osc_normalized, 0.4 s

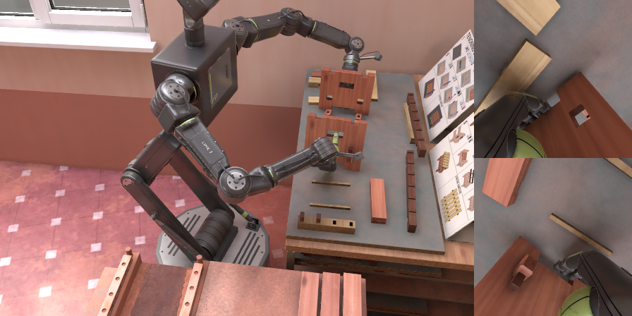R 486 62 895, -11 98 -18, 2 -17 -98, 96, tips 15 -12 123, 21 106 124, 4 106 125, -13 107 122, -28 104 102. L 442 423 882, 11 -99 -4, 1 -4 100, 91, tips 15 3 124, 21 -103 125, 4 -102 125, -13 -102 122, -28 -97 106. Base. Camera 750 -1223 1972, -34 68 -65, 91 41 -4

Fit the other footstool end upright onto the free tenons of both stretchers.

[0.000, -0.004, -0.044, 0.002, 0.003, -0.002, -1.00, 0.000, 0.000, 0.000, 0.000, 0.000, 0.000, 0.000, 0.000, 0.000, 0.000, 0.000, 0.000, 0.000, 0.000, 0.000, 0.005, 0.002, 0.003, 0.000, 0.000, 0.000, -0.58, 0.000, 0.000, 0.000, 0.000, 0.000, 0.000, 0.000, 0.000, 0.000, 0.000, 0.000, 0.000, 0.000, 0.000, 0.000, 0.000, 0.000, 0.000]
